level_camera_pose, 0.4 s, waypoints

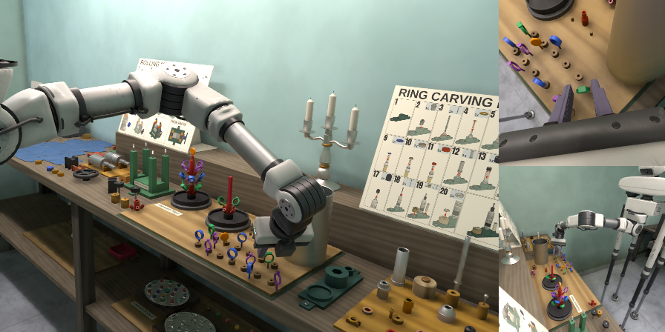R 71 409 805, -15 76 63, 97 0 24, 29. Camera 461, 2 27 96, 100 -7 0
R518602451485576563597500524029

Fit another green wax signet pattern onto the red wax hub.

R518606451485577562597500524029
